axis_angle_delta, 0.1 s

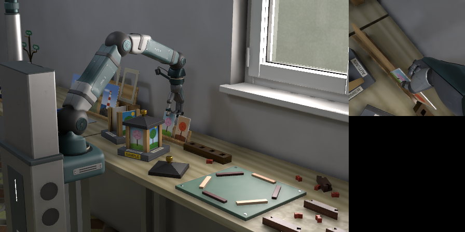R 588 126 113, -59 -9 -80, 79 12 -60, 9, tips 16 45 122, 23 67 97, 5 70 104. Base. Camera -761 -1630 710, 60 76 -26, 79 -62 1

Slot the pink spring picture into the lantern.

position: -1.1 -0.1 -1.3; rotation: 0.19 -0.97 -0.17 0.1; thumb: 0.0 0.1 0.0; index: 0.0 0.0 0.0; middle: 0.0 0.0 0.0
base: 0.0 0.0 0.0
